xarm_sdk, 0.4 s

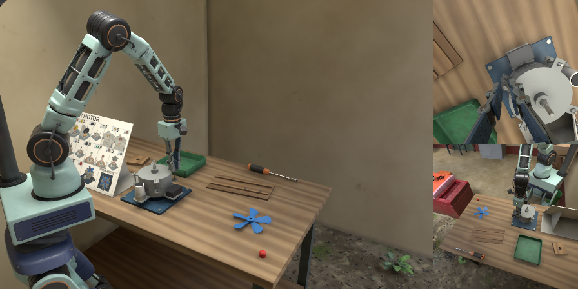R 460 71 130, -1 0 -100, -96 -26 1, 16. Base. Camera -111 -1040 742, 52 76 -39, 82 -57 0
arm.set_servo_cartesian([459.6, 71.2, 129.8, 179.6, 0.0, -74.7])
arm.set_gripper_position(102)
base.move(0.0, 0.0, 0.0)

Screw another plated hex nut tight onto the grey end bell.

arm.set_servo_cartesian([459.4, 71.4, 129.7, 179.6, 0.0, -75.3])
arm.set_gripper_position(38)
